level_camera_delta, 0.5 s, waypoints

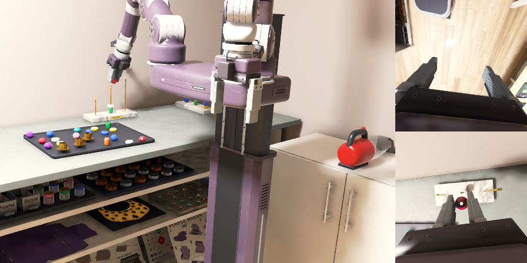R -366 344 2095, -32 89 31, 68 -1 73, 27. L 92 225 998, 0 100 0, 69 0 -73, 94. Base. Camera 534, 1 26 96, 100 -5 0

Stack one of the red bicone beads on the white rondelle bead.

R484513517500500500490 L500500500500500500500 B500500500
